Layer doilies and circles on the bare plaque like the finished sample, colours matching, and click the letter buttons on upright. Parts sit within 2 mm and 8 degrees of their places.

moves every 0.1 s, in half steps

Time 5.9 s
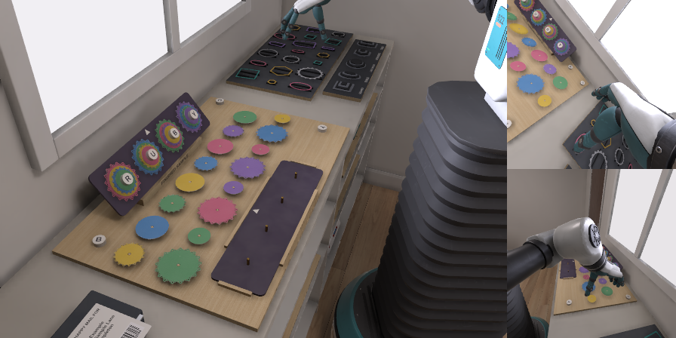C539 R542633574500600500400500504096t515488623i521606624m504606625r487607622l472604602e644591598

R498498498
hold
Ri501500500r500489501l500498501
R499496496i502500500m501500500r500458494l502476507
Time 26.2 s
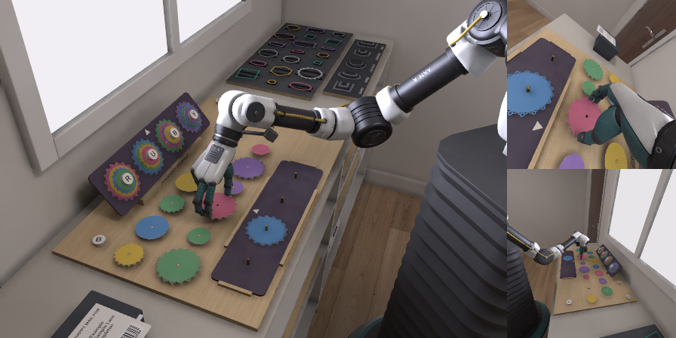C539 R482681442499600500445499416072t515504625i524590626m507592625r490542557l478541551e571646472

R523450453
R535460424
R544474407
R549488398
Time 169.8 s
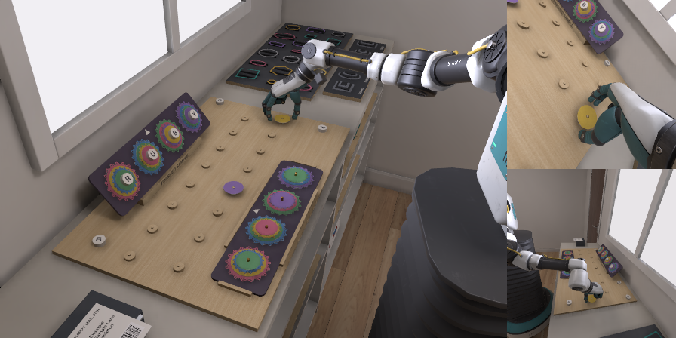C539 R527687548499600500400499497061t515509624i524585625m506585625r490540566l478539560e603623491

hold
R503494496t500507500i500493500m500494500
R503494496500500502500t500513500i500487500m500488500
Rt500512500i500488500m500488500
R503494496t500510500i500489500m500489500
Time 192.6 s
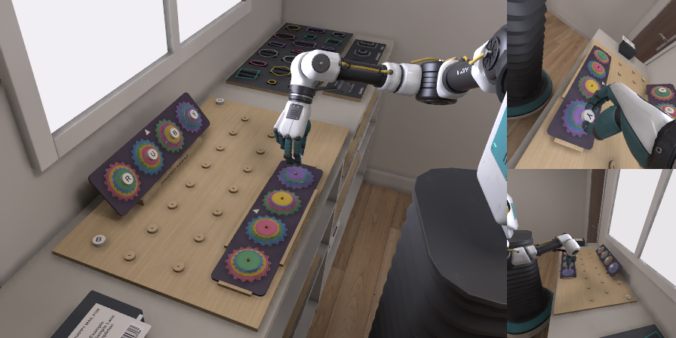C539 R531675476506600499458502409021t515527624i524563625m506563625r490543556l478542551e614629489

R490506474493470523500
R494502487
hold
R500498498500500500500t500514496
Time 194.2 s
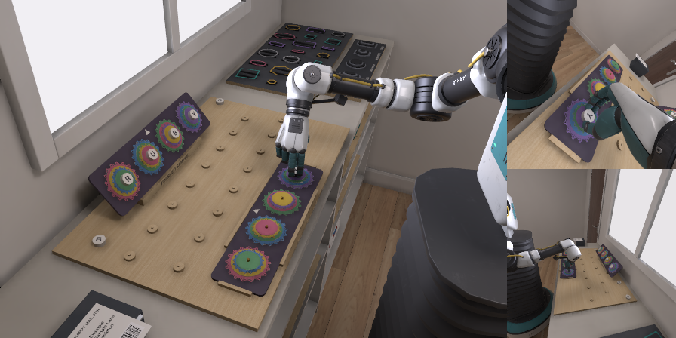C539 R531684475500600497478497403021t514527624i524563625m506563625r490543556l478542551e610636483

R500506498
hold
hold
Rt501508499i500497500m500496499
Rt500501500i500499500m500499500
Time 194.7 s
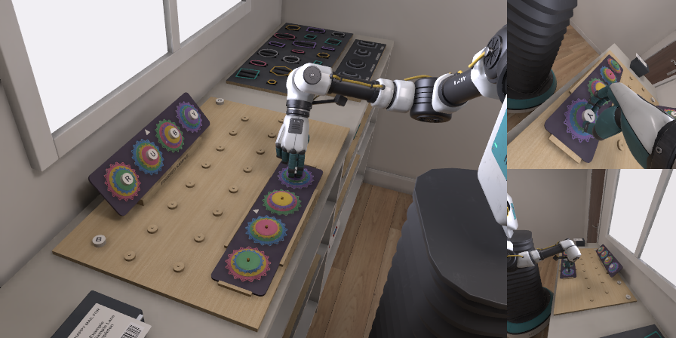C539 R531684475499600497478497402021t514527624i524563625m506563625r490543556l478542551e610637482

Rt500498500i500502500m500502500
R500502498500500500500t500496500i500504500m500504500
Rt500493500i500509500m500509500r500499502l500499501
Rt501492500i500510500m500510500r500498504l501498503
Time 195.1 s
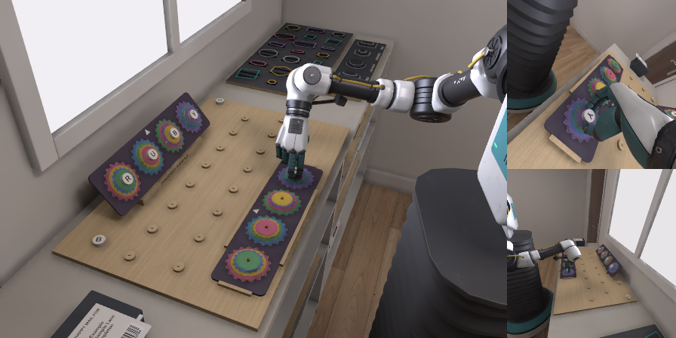C539 R531684475499600497478497402029t514523624i524567625m506568625r490543556l478542551e610637482

Rt501495500i500508500r500497505l501498505
Rt501498500i500504500r500499506
R500494498i499500500
R500488498t501502500r500500505l500500504
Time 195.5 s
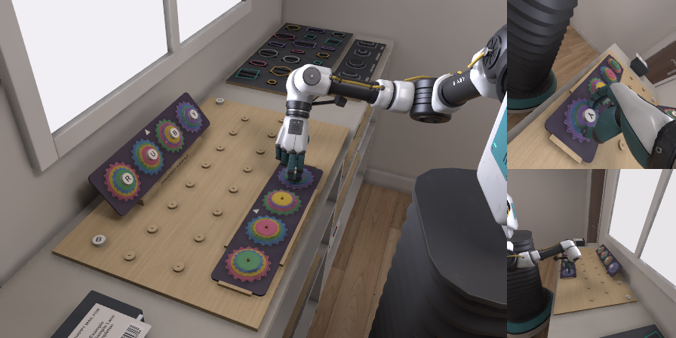C539 R531685475499600497478497402041t515519624i524574625m506575625r490541563l479540556e610637482

R500478498t501512498i499495499m500496499r500500502l500500502
R500466498t502523495i499491498m500490497r500500498l500500499
R499460508500506500500t500503500i500499500m500498500r500500501l500500501
R496462526500516500500t499490502i501504501m500503501
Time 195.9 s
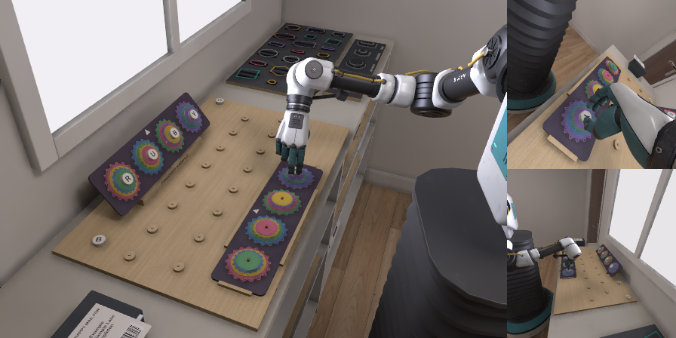C539 R531680475499600497477497403019t516534621i523568624m506568623r490540564l478539557e611634485

R495474550500528500500
R492486570500540500500m500502501
R490496573500542500500
R491502563500536500500
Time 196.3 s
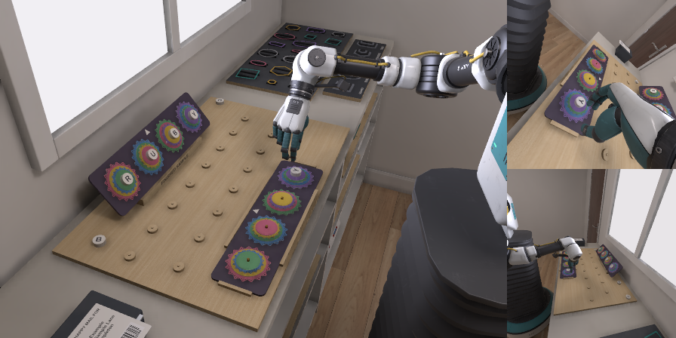C539 R529677487499600497456497410038t515520624i524573625m506573625r490540566l478539559e614624491

R494504542500524500500
R497502520502512500500
R499498504502504500500
hold
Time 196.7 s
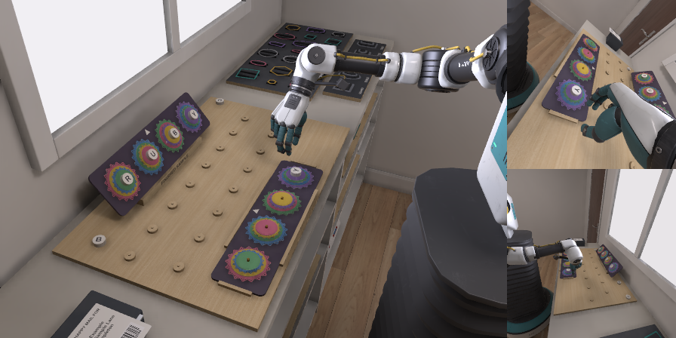C539 R529678493499600498446497416038t515520624i524573625m506573625r490540566l478539559e615622493

R500496498
hold
B499498501
B498495504
B496491507
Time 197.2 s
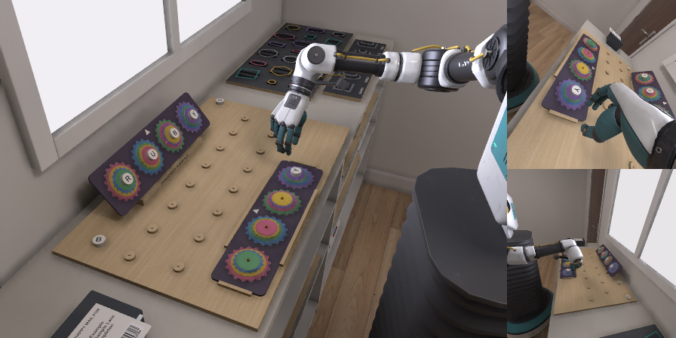C539 R528677493499600498446498416038t515520624i524573625m506573625r490540566l478539559e615622493

B494487510
B493484513
B491480516
B490477518
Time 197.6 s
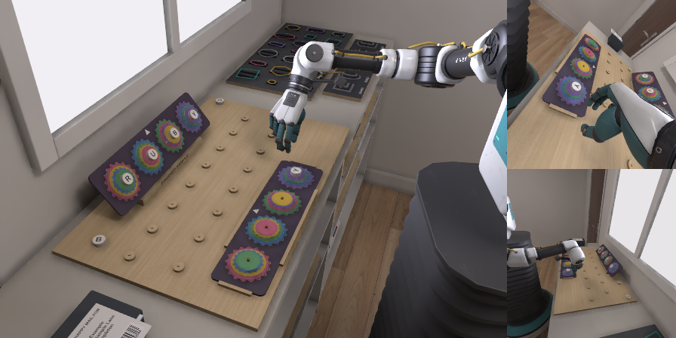C539 R528677497499600498450497414038t515520624i524573625m506573625r490540566l478539559e614622499

B488473521
B488470523
B486468525
B485465527
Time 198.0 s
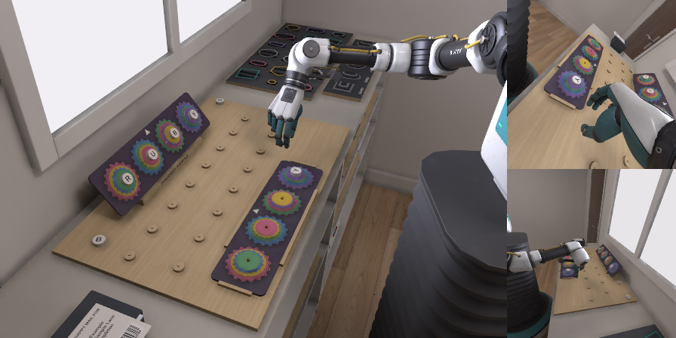C539 R527677502499600498455497411038t515520624i524573625m506573625r490540566l478539559e613622511

B484463529
B484461530
B483460531
B483459532
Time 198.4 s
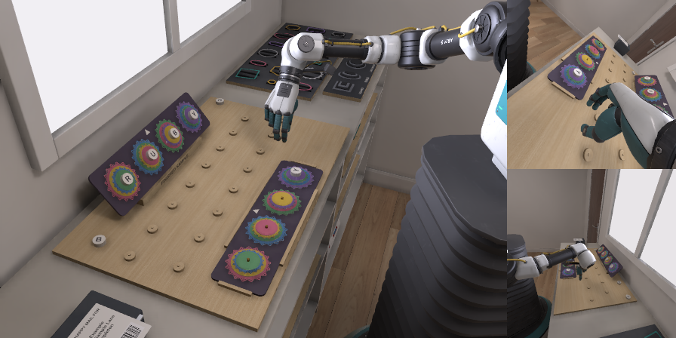C539 R525677509499600498462497407038t515520624i524573625m506573625r490540566l478539559e610622525

B483458533
B483458533
B482458533
B482459532
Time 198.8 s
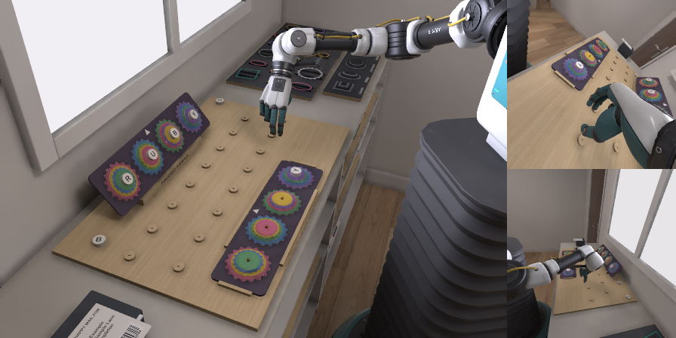C539 R522677516499600498471497404038t515520624i524573625m506573625r490540566l478539559e605622541

B483459532
B484460531
B484463530
B485465528
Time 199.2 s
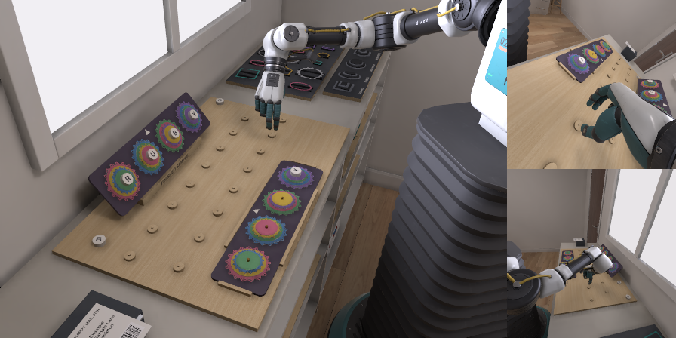C539 R518678524500600497481497402038t515520624i524573625m506573625r490540566l478539559e599622556

B486466527
B487468524
B487471522
B488474520
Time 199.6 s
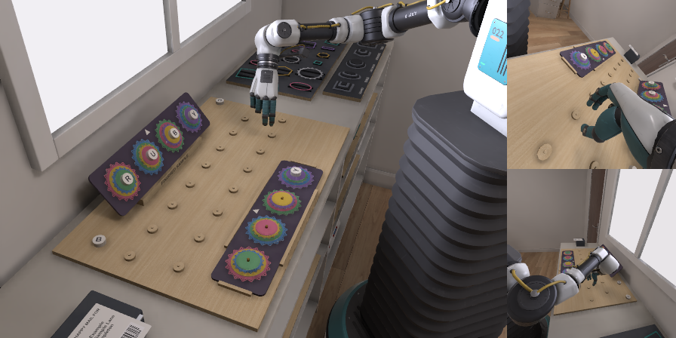C539 R515677530500600497489497401038t515520624i524573625m506573625r490540566l478539559e593622567

B490478518
B492481515
B494485512
B495489509
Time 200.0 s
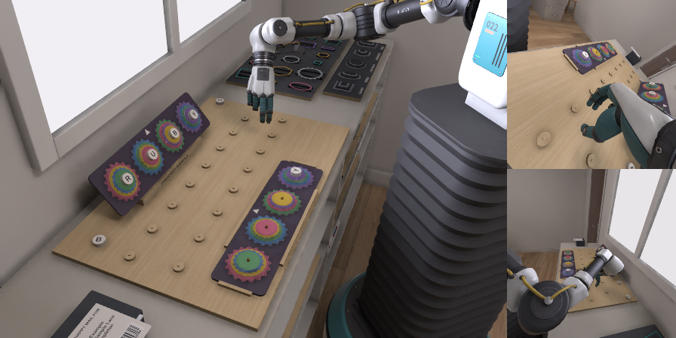C539 R513677533500600497493497400038t515520624i524573625m506573625r490540566l478539559e589622574

B497492506
B498496503
hold
hold
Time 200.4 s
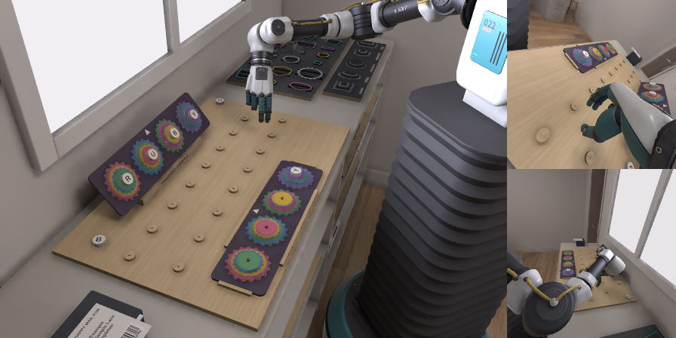C539 R512677534500600497494497400038t515520624i524573625m506573625r490540566l478539559e588622576

hold
hold
hold
R485492518500514500500
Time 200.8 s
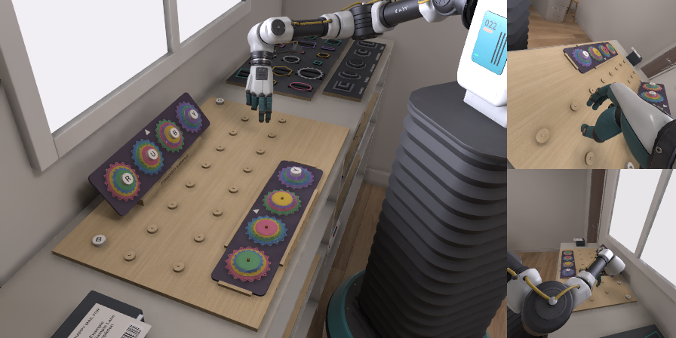C539 R512677533500600498494498400038t515520624i524573625m506573625r490540566l478539559e588622575

R468486538500528500500
R449484563500546500500
R437488574500554500500
R430494583500562500500
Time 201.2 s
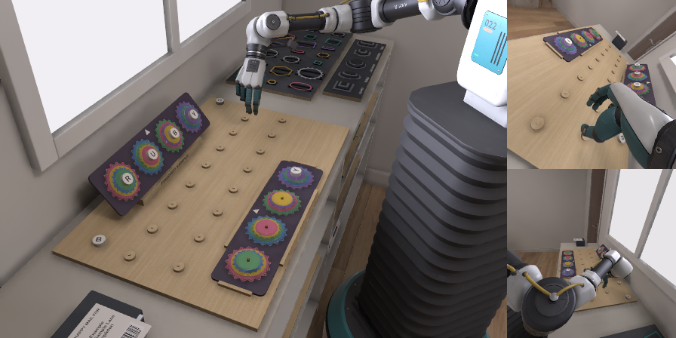C539 R505676542500600497474497404038t515520624i524573625m506573625r490540566l478539559e587618578

R429500585502562500500
R429506585502562500500
R430510583502562502500
R430516583502562502500
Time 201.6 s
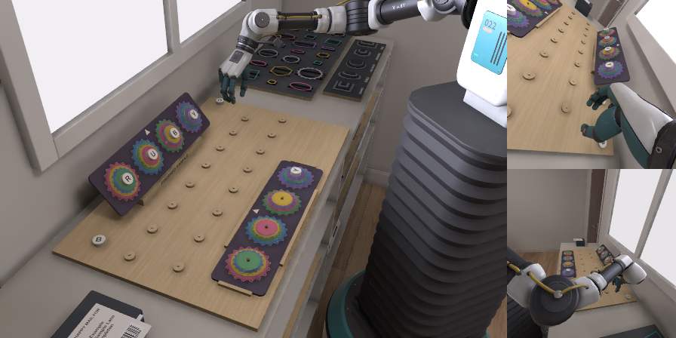C539 R490677560499600498434497425038t515520624i524573625m506573625r490540566l478539559e583620574

R432520581502560502500
R442522568502550500500
R459518549502538500500
R478510525502522500500
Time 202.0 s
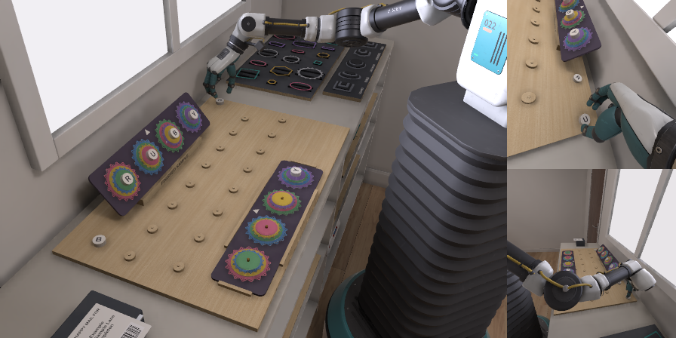C539 R478681574498600498412497452038t515520624i524573625m506573625r490540566l478539559e575624566

hold
R502498498
hold
hold
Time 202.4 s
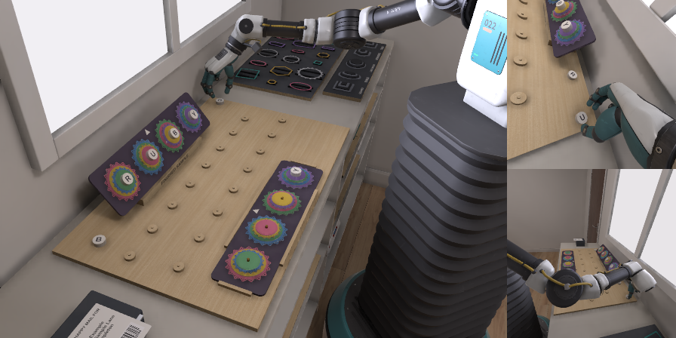C539 R477682576498600499411498455038t515520624i524573625m506573625r490540566l478539559e574624565

hold
hold
R505494497
hold
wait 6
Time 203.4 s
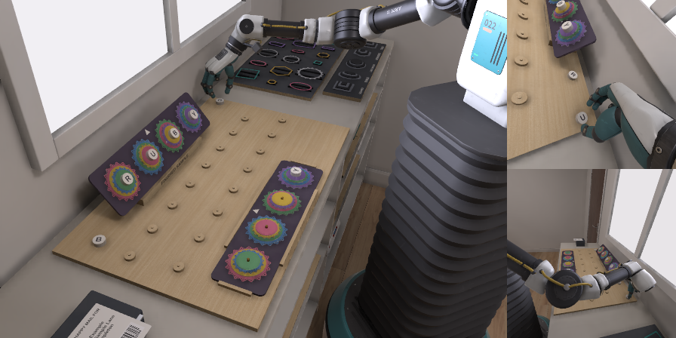C539 R477682576498600499411498455038t515520624i524573625m506573625r490540566l478539559e575624565

hold
R503510496
R503524494
R503530494
R503524496
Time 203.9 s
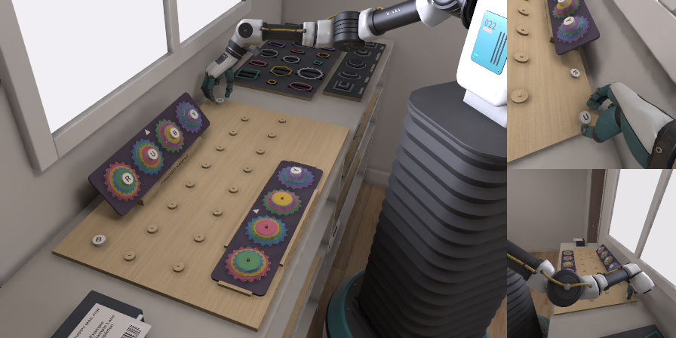C539 R477686575498600499411498455038t515520624i524573625m506573625r490540566l478539559e574626563

R504516499
R504506499
hold
hold
hold
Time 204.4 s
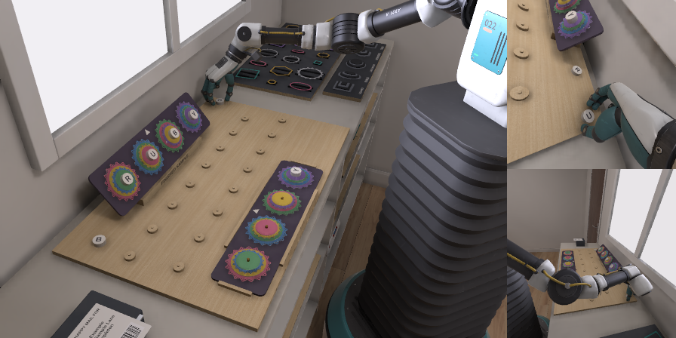C539 R477688575498600499411498455038t515521624i524573625m506573625r490540566l478539559e573626561

hold
R504498499
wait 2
Rt500510500i500490500m500495500
hold
R502498498t500505500i500495500m500495500
Rt500505500i500497500m500495500
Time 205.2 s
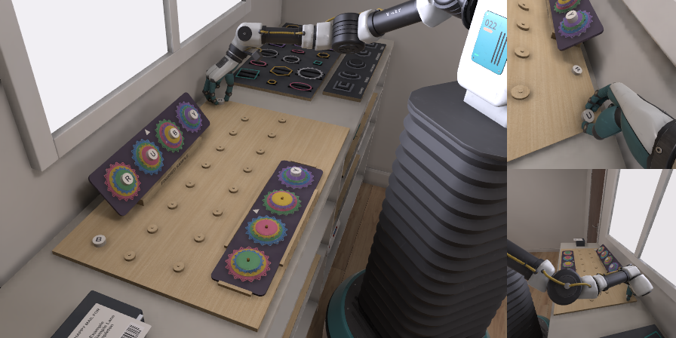C539 R477688576498600499411498455026t515526625i524565625m506568625r490540566l478539559e573626562

Rt500505500m500495500
Rt500507498i500497499m500498499r500500499
Rt500513496i499495498m500497498r500500497l501500498
Rt501516495i499493498m500496498
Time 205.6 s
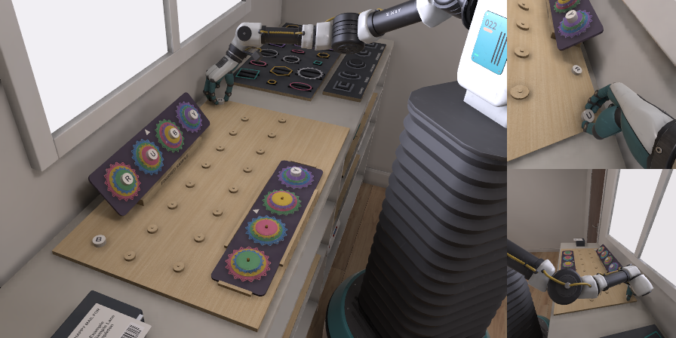C539 R477688576498600499411498455022t515527624i524564625m506565625r490540565l479539559e573626561

Rm500495498r500500497l501500497
Rr500500497
R503496496t501513497l500500498
R503490496r500500497l500500498
